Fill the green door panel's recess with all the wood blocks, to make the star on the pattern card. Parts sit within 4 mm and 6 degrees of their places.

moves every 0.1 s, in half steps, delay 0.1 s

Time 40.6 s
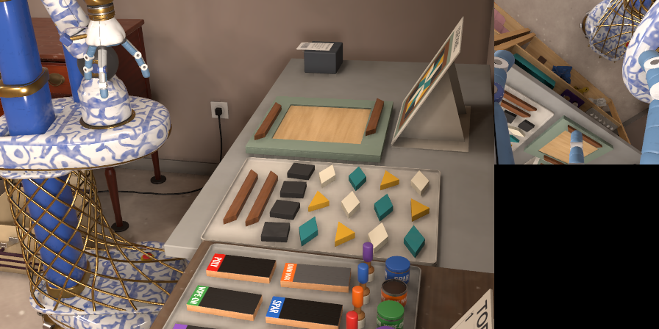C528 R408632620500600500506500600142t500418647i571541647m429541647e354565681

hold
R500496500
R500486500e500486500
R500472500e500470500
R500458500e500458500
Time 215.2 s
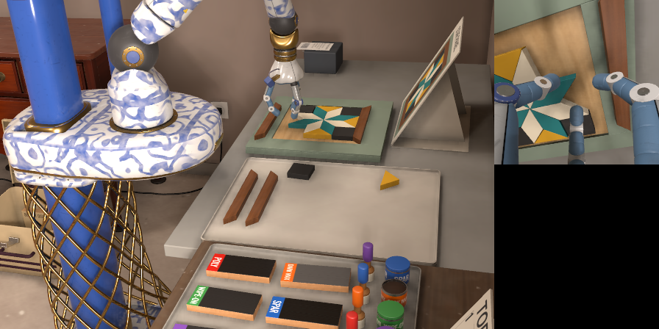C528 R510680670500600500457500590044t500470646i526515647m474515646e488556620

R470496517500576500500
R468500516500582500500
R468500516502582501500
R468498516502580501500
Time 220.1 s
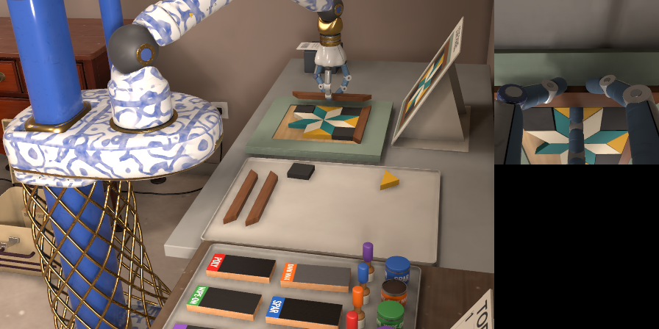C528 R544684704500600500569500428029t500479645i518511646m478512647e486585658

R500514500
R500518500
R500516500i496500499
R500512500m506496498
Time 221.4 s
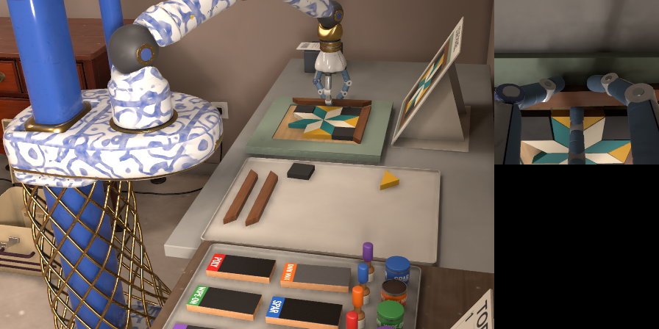C528 R544688704501600500569500428036t500475646i522511646m475514647e487588659

R501498498492500504500t500491501i508506501m495503500
R501494498483500506500t500490500i509506501m493504499
R499494497478500507500
R498496495481498506500
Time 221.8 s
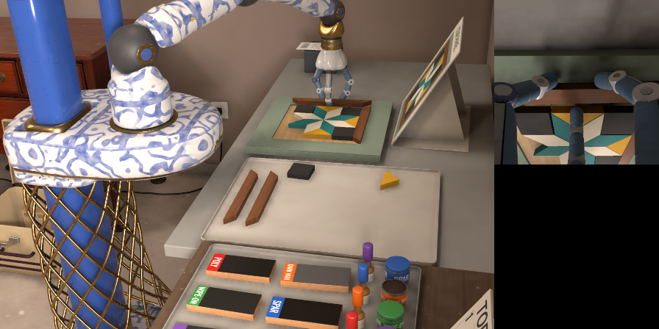C528 R544687703498600492570496428052t500465647i529516646m471517647e487592660

R495498490488498504500t500499500
R496500483
R494498481
R494498481
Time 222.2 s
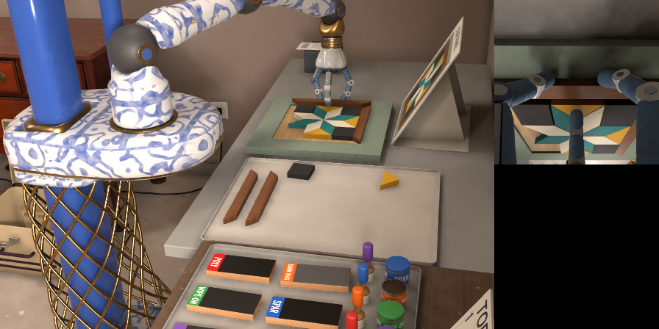C528 R544687701496599485570492429057t500463646i531518647m468518646e487598662

R494498483
R494500483
R496498488
R498500493
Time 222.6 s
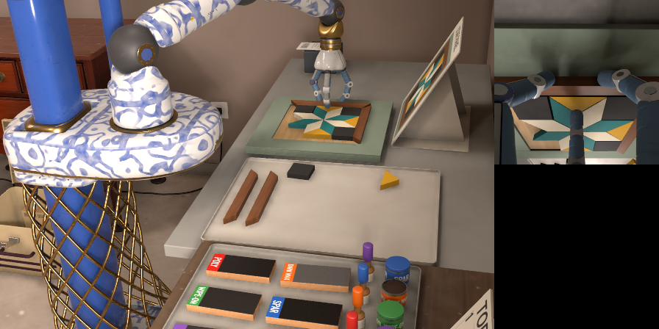C528 R542687697496599485570492429057t500463646i531518647m468518646e487592661

R500502500496500500500
R501502503490500503500
R500500504496500500500
R501498503503500499500
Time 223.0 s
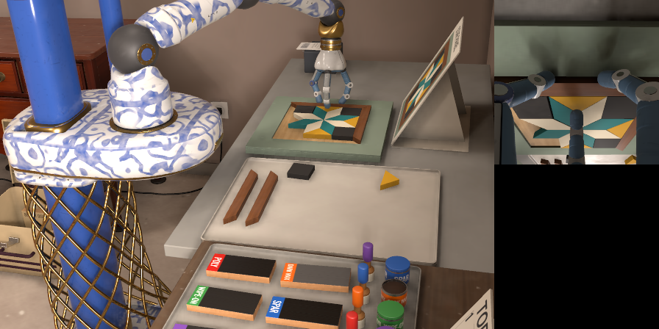C528 R542687697495598481570490430057t500463646i531518647m468518646e487594661

R499498502
hold
hold
hold
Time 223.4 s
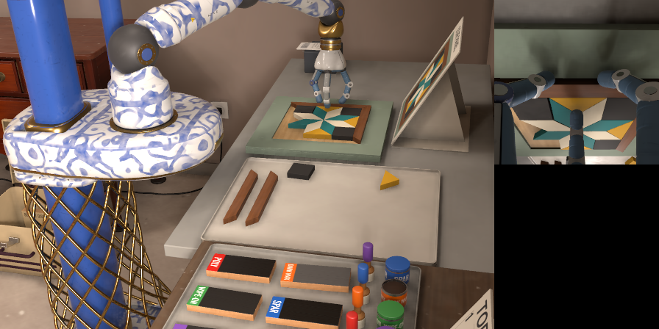C528 R542687698495598483570491429057t500463646i531518647m468518646e487594661

R501488498
R501478498t500502500i497499500m502499500
R502472488t500504500i496498500m504498500
R504470472502498501500t500504500i496498500
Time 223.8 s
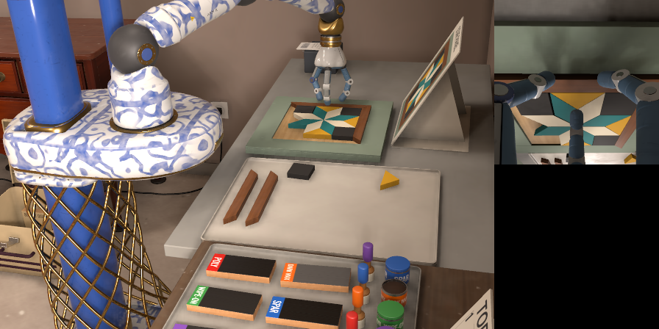C528 R543684697495598483570491430055t500464646i530517647m469518646e486592661

R511472448502494501500t500504500i496498500m504498500
R515478426504490501500t500504500i497498500m504498500
R519488404504488500500t500501500m502499500
R522496391506488500500t500504499i494497498m505497499
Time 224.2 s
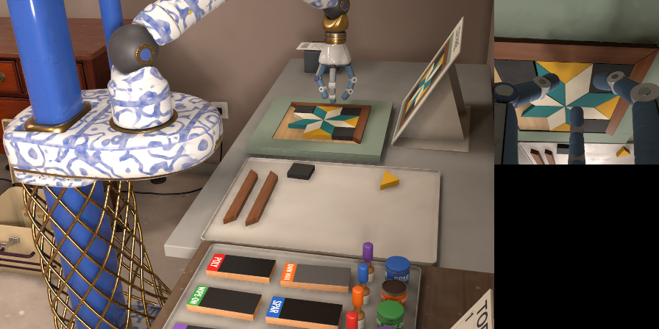C528 R545679685496599485574493433045t500470646i526515646m474515646e487582655

R522498384506486500500t500501500i499500500m500499500
R523500382506486502500t500504499i496498499m504497499
R522500384504486501500t500500501i502501501m499500501
R524500385504486500500
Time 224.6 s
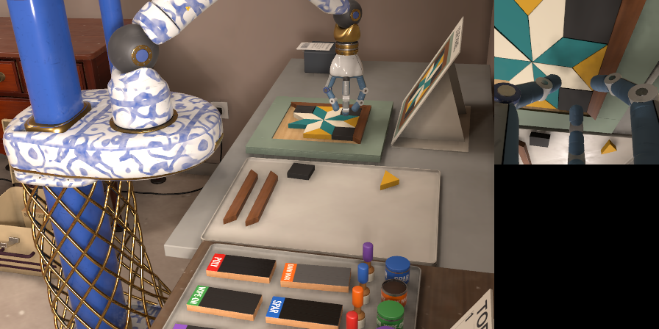C528 R550679661497599489580496440038t500472646i523513646m476513646e490571642

R523498387504486500500
R522498384504486500500
R523500382504486500500
R523500382504486500500
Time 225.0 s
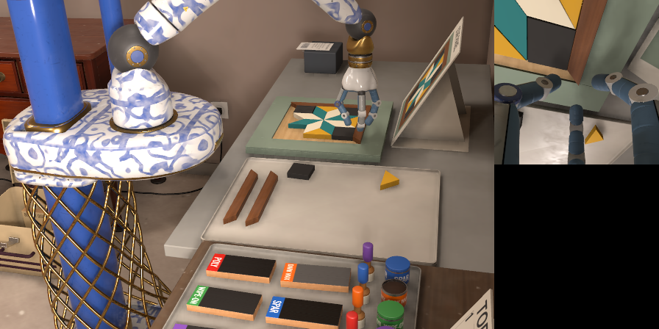C528 R556679637498600493586498449041t500471647i525514646m475514647e494567628

R522502384504486500500
R523508387504486500500
R524520385505486498500
R523530387505488498500
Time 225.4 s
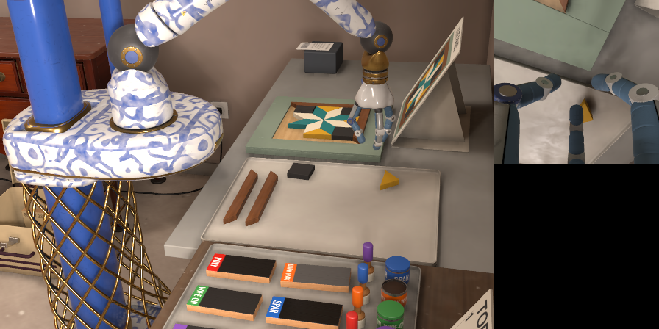C528 R561680612499600496591499458041t500471647i525514646m475514647e497567612

R519530403504490500500
R515524420504490500500
R510514446
R506508466501496498500
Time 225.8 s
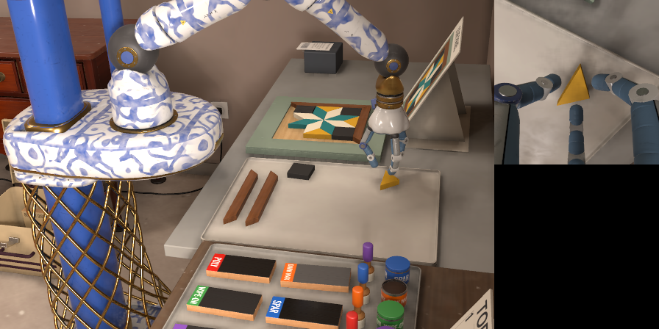C528 R565686593500600500594500466041t500471647i525514646m475514647e500574598

R504504484
hold
hold
hold
hold
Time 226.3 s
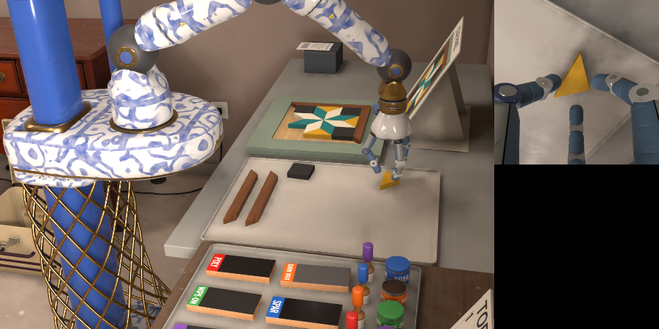C528 R566687590501600500594499467041t500471647i525514646m475514647e500575595

R499510502
R499520502
R499524502
R500522500
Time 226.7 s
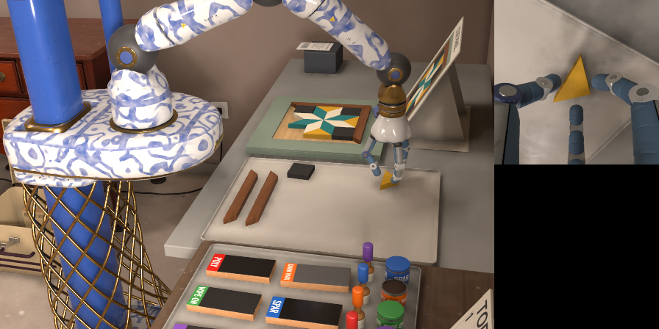C528 R566690590501600500594500467041t500471647i525514646m475514647e501577595

R500518500
R500510500t500503500i498499500m503499500
Rt500506500i496498500m505498500
hold
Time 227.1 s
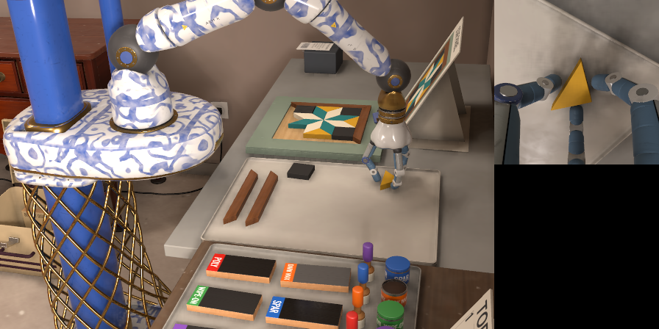C528 R566693590501600500594499467039t500473647i524514647m476514647e502579595

Rt500506500i496498500m505497500
Ri496498500m504497500
Rt500501500i496497500m501499500
Rt500504498i496498498m504497498
Ri496498498m505497497
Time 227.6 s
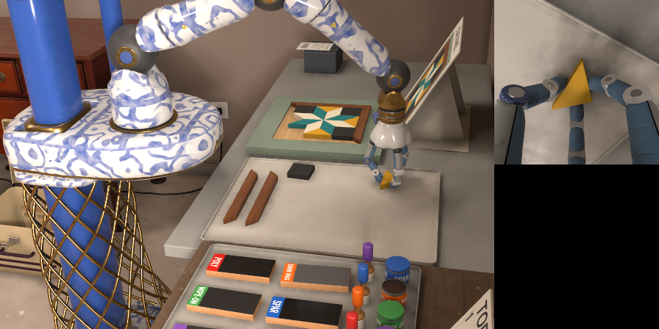C528 R566693590501600500594499467030t500477647i520512647m480512647e502579595

R500496500i497498498
R500482500e495490492
R497466501
R492460510
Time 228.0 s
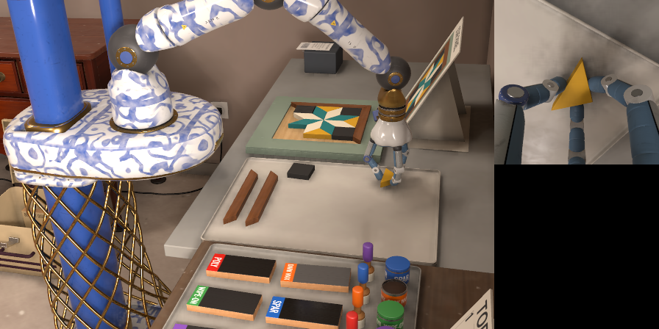C528 R566690590501600500594499467029t500478647i520512646m481512646e502578594

R483464523
R470466546
R457468569500498500500
R443472590
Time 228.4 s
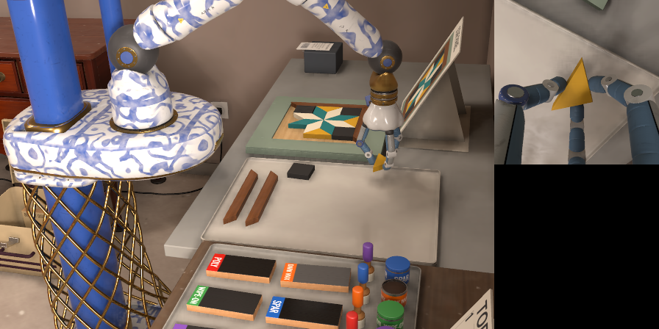C528 R561683597501600500594499467029t500478647i520512646m481512646e498570597

R434478601499498502500
R430488608501498503500
R430496608501498503500
R430498608502498501500
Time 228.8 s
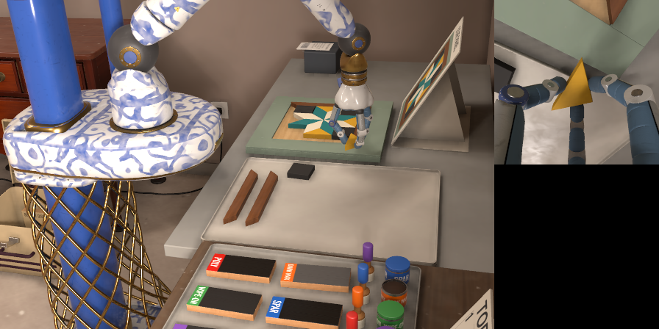C528 R547679619501600500595499468029t500478647i520512646m481512646e491559608

R430498606500498500500
R430500608500496500500
R432500609
R430500608501498503500
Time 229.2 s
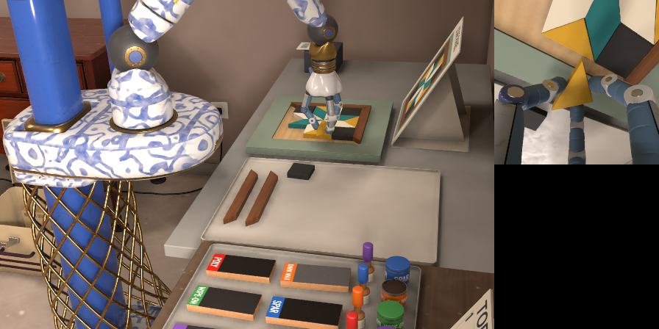C528 R531679642501600500595499470029t500478647i520512646m481512646e484553621

R430500606501498503500m503497499
R430506606
R431512604502498501500
R440518591
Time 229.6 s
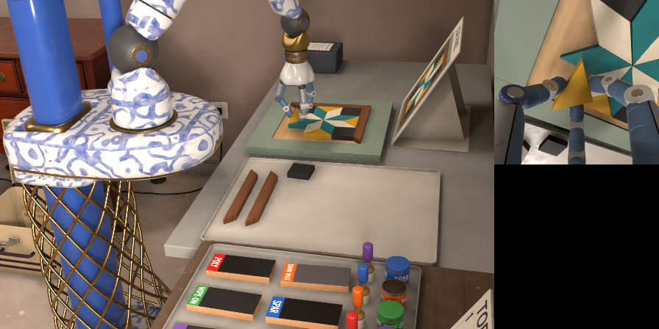C528 R516680664500600500596500471030t500478647i520512646m480512647e477551635

R452520576500498500500
R467514554500498500500
R480508531
R491504514
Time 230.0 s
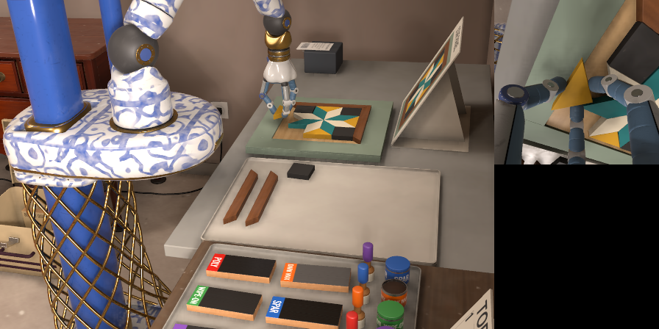C528 R507683679501600500596499473030t500478647i520512646m480512647e473554646

hold
hold
hold
R499506497502498501500
R499514497
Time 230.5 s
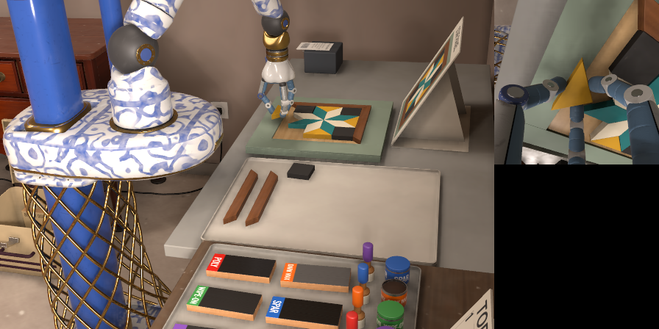C528 R506684680500600500596500472030t500478647i520512646m480512647e473554647

R501516498500498500500
R501514498
R500510500
R500508500t500503499i497498499m503497499
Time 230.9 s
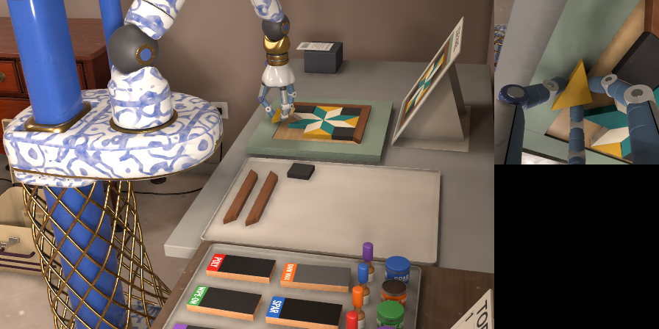C528 R506687679500600501597500474030t500478647i520512646m480512647e474556647

Rt500501500i499499500m501499500
Rt500499500i501500500m499500500
Rt500499500i501501500m499501500
Rt500498500i502501500m498501500
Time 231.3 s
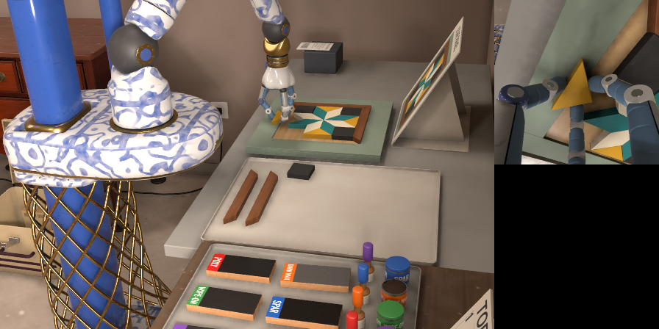C528 R506688679500600501597500474032t500477647i521512647m480512647e474557648

Rt500498500i502501500m498501500
Rt500498500
Ri500500499
R500498500i500499500
R500488500
R496478500
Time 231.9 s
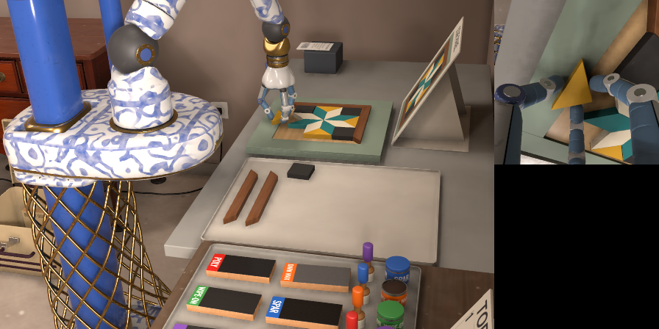C528 R506688679500600501597500474036t500475647i522513646m478513647e474556648

R477480504
R460488511
R455494513500502500500
R460500511
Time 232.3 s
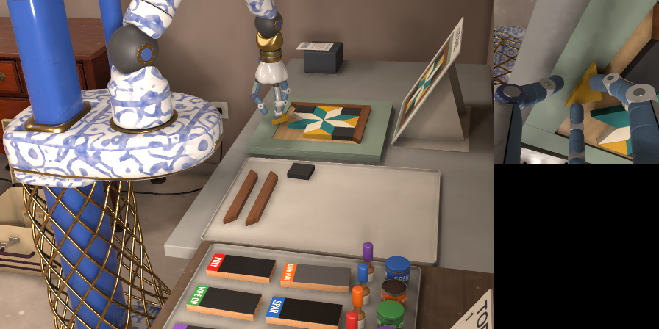C528 R500684681500600501597500474036t500475647i523512647m477513647e471553647

R476512506i500501500
R492522504
R504520500
R508510496
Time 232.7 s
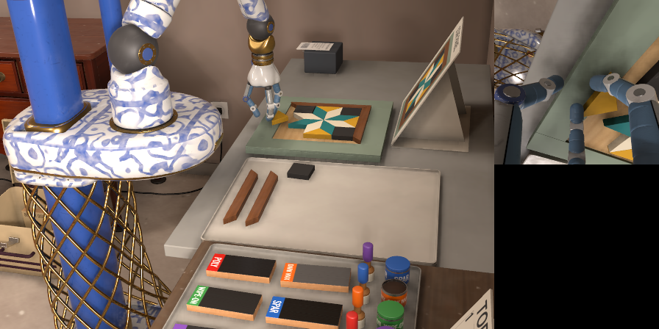C528 R496687682500600501596500473036t500475647i522513647m477513647e469553650

R515502495
R522500493
R526500493
R524500492
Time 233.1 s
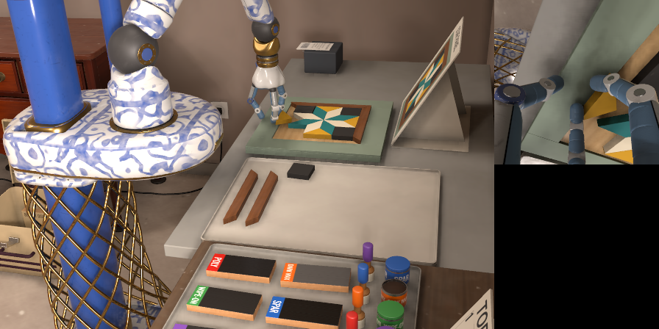C528 R500688681500600501596500473036t500475647i522513647m477513647e471555650

R524500492
R524500492
R524498492
R524498494
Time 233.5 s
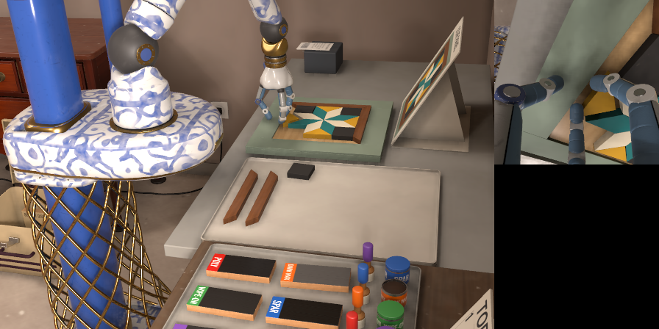C528 R505688679500600501596500473036t500475647i522513647m477513647e474556648

R517500496
hold
R501500498
hold
hold
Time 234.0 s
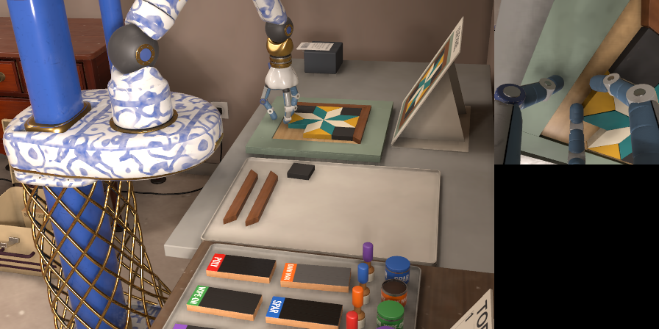C528 R508688679500600501596500473036t500475647i522513647m477513647e475557647

hold
R497494501
R495490502
R495484502
R498478499498502499500t500498500i502501500m499501500
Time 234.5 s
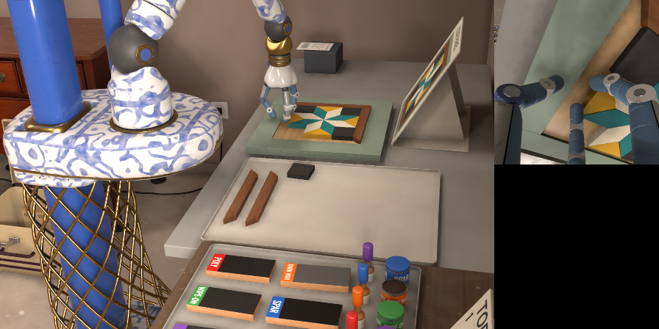C528 R507687679500600501596500473036t500475647i522513647m477513647e475556647

R502472488t500492500i506503500m494504500
R503470474500504500500t500487500i511506500m489506500
R506474449500508500500t500484500i514508500m486508500
R508480428500510500500t500488500i512507500m488506500
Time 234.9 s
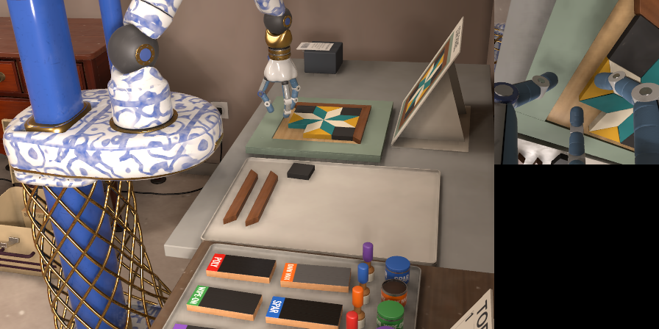C528 R508681675501600500596499471054t500464647i530517647m470517647e472552644

R509490407499514502500i507504500
R512496393499516502500
R513498385500516500500
R513500385500516500500
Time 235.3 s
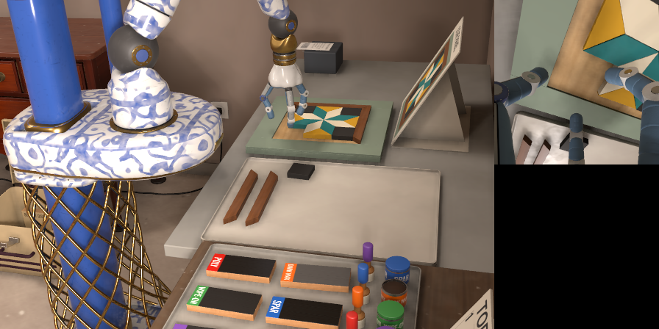C528 R511679655500600501592500461074t500455647i539522647m461522647e473547634

R513502385500518500500
R514508383497518501500
R513520385497516501500
R513530390500516500500
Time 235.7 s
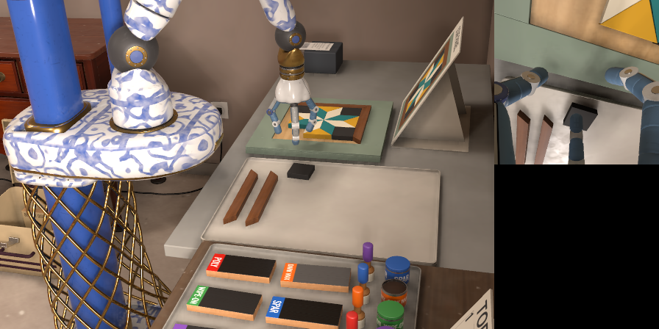C528 R514680630500600500586500450074t500455647i539522647m461522647e476545621

R510530404500514500500
R509522420498512499500
R505514446498508499500
R504508467
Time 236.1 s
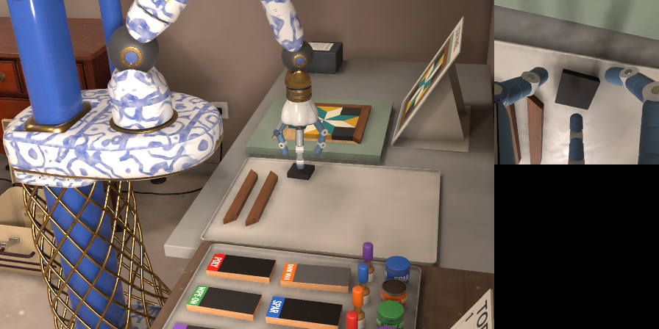C528 R516686611500600500581500442074t500455647i539522647m461522647e482549609

R502504484500502500500
hold
hold
R499500502
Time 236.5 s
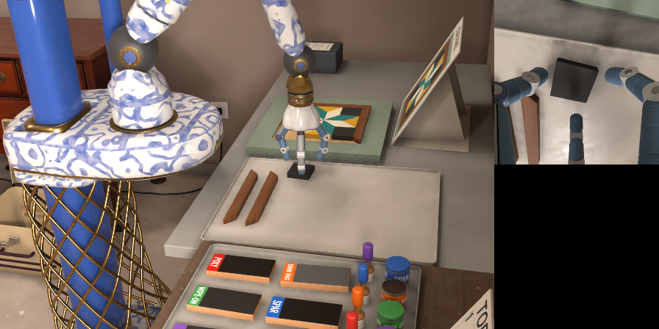C528 R517687608500600501580500440074t500455647i539522647m461522647e483550606

R499502502
R501510503
R500520504498500499500
R501524503
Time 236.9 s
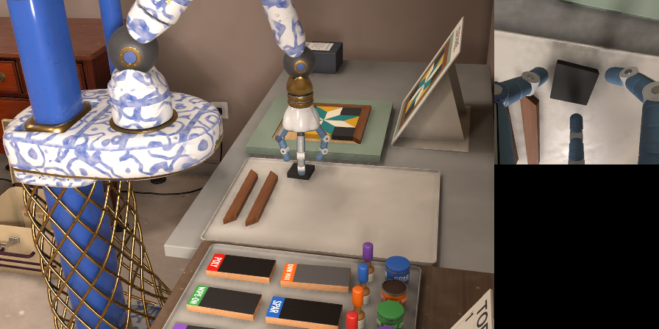C528 R517688608500600500580500440074t500455647i539522647m461522647e483550607

R500522500
R498516499
R500510500t500503500i497499500m503499500
Rt500506500i496497500m505498500
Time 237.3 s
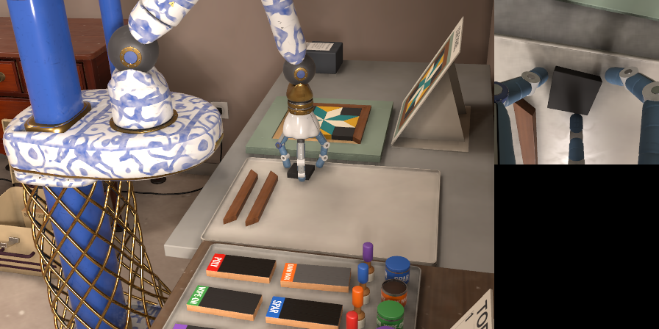C528 R516692609501600500580499440074t500455647i539522647m461522647e486553608

Ri496497500
Rt500506500i496497500m505497500
Ri495498500m505497500
Rt500504499i495498499m505497499
R500496500
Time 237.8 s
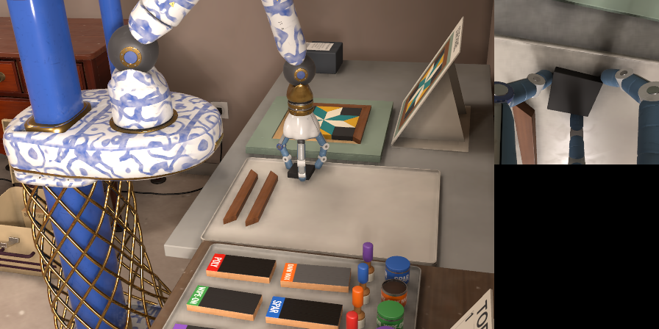C528 R517693609501600500580499440063t500462647i535520647m466520647e487554608

R500482500
R499468502i496497499
R496462511
R492464527500498500500
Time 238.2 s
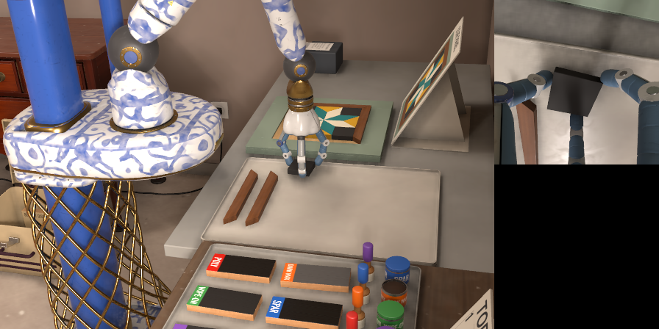C528 R517689609501600500580499440062t500462647i534520647m466520647e484551608

R488466549500496500500
R484468571
R478472592502496501500
R475480606502492501500e474486552
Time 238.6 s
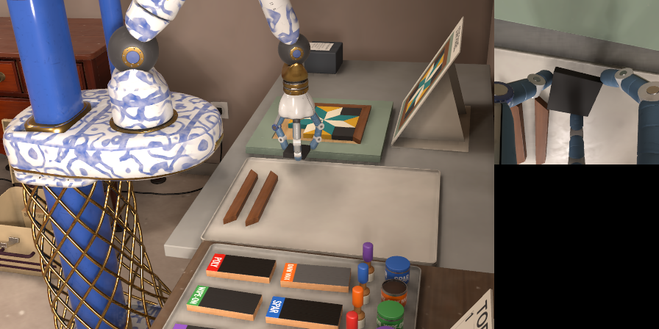C528 R514682618501600500581499442062t500462647i534519647m466520647e478546614

R474494610500492500500e483498558
R476508611500494500500
R478518599500494500500
R481520578502494501500
